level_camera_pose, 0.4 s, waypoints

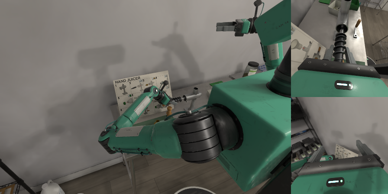R 363 179 812, -93 10 35, 36 5 93, 110. L 185 653 813, 75 59 30, 36 1 -93, 38. Base. Camera 796, -1 60 80, 100 1 0
R591545453407510535536505593110 L546663453575559530536501407038 B500500500

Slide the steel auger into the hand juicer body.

L552663456576558530536501407025
